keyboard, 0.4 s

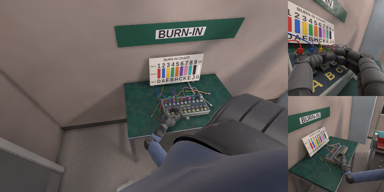R 262 864 596, 61 -12 78, 77 -16 -62, 0, tips 0 -11 158, 15 4 159, -15 12 162. Base. Head -35 50. Camera 952, 0 77 64, 100 0 0

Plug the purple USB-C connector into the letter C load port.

> a1 f1 k1 e2 j5
